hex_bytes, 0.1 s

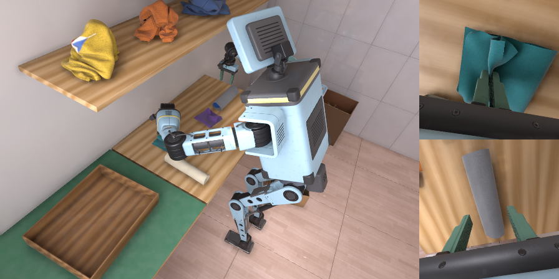R 207 986 1560, 0 100 0, -86 0 51, 59. L -122 1127 1126, -2 100 -5, 52 5 85, 4. Base. Camera 1149, 7 69 72, 99 -10 0

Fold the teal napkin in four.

80080080080080080076780A7E87FF800800800FFF800800800
